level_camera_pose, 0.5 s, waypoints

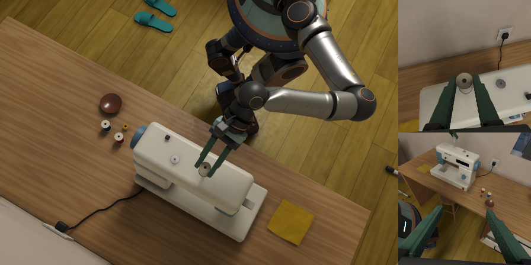R 13 862 918, -7 59 -80, -100 -3 6, 80. L 70 967 259, -43 70 -56, -79 1 61, 29. Camera 2090, 5 94 34, 100 -6 0
R503715480493559420400497506080 L518742315457570444421501561029

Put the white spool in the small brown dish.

L486742348450570449430501571000
